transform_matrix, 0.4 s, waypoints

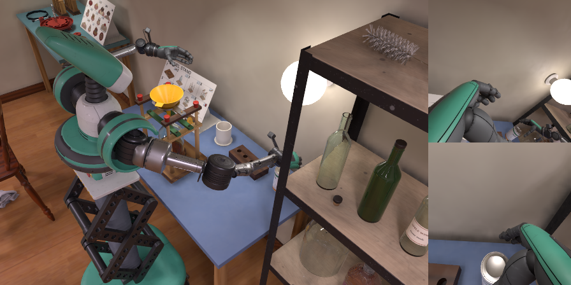R 660 -345 892, 14 46 -88, 95 -31 -1, 96, tips 15 -12 123, 21 101 126, 4 106 125, -12 106 121, -28 103 103. L 524 235 1192, 0 -98 -21, -100 0 0, 84, tips 15 3 125, 21 -97 126, 4 -96 126, -12 -97 122, -28 -96 107. Base. Camera -311 -1083 2045, 46 59 -66, 79 -61 1
right matrix: 0.272 0.952 0.141 0.660 0.835 -0.306 0.458 -0.345 0.479 -0.007 -0.878 0.892; gripper: 0.096; thumb: 0.015 -0.012 0.123; index: 0.021 0.101 0.126; middle: 0.004 0.106 0.125; ring: -0.012 0.106 0.121; little: -0.028 0.103 0.103
left matrix: 0.001 -1.000 -0.004 0.524 -0.214 0.004 -0.977 0.235 0.977 0.002 -0.214 1.192; gripper: 0.084; thumb: 0.015 0.003 0.125; index: 0.021 -0.097 0.126; middle: 0.004 -0.096 0.126; ring: -0.012 -0.097 0.122; little: -0.028 -0.096 0.107
base: 0.000 0.000 0.000

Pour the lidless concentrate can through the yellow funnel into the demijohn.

right matrix: 0.219 0.953 0.210 0.602 0.714 -0.303 0.631 -0.298 0.665 0.012 -0.747 0.893; gripper: 0.087; thumb: 0.015 -0.005 0.125; index: 0.021 0.100 0.126; middle: 0.004 0.099 0.125; ring: -0.012 0.099 0.121; little: -0.028 0.100 0.105
left gripper: 0.085; thumb: 0.016 0.003 0.125; middle: 0.004 -0.097 0.126; ring: -0.013 -0.096 0.122; little: -0.028 -0.097 0.106
